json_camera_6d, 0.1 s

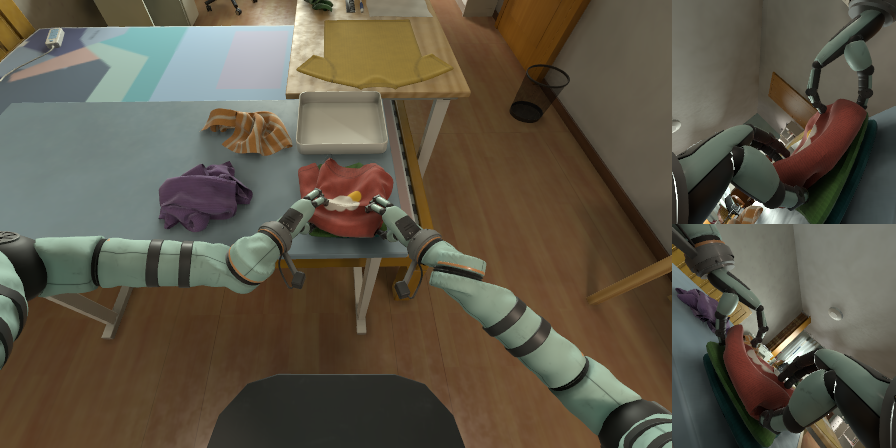R 83 -6 624, -34 -3 94, -41 -89 -18, 41, tips 12 13 105, 18 66 105, 4 66 106. L -38 -21 636, 34 -4 94, -40 90 18, 41, tips 12 -12 105, 17 -66 106, 3 -66 105. Base. Head 0 50. Camera 1371, 0 -55 -83
{"right": {"position": [0.083, -0.006, 0.624], "rotation": [-0.844, 0.446, -0.296, -0.410, -0.894, -0.178], "gripper": 0.041, "thumb": [0.012, 0.013, 0.105], "index": [0.018, 0.066, 0.105], "middle": [0.004, 0.066, 0.106]}, "left": {"position": [-0.038, -0.021, 0.636], "rotation": [0.852, 0.437, -0.288, -0.401, 0.899, 0.178], "gripper": 0.041, "thumb": [0.012, -0.012, 0.105], "index": [0.017, -0.066, 0.106], "middle": [0.003, -0.066, 0.105]}, "base": [0.000, 0.000, 0.000], "head": [0.001, 0.874]}

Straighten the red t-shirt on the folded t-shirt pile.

{"right": {"position": [0.087, 0.000, 0.615], "rotation": [-0.844, 0.448, -0.294, -0.416, -0.894, -0.167], "gripper": 0.041, "thumb": [0.012, 0.013, 0.105], "index": [0.018, 0.066, 0.106], "middle": [0.004, 0.066, 0.106]}, "left": {"position": [-0.043, -0.014, 0.628], "rotation": [0.852, 0.434, -0.292, -0.401, 0.900, 0.169], "gripper": 0.041, "thumb": [0.012, -0.012, 0.105], "index": [0.017, -0.066, 0.106], "middle": [0.003, -0.067, 0.105]}, "base": [0.000, 0.000, 0.000], "head": [0.003, 0.871]}
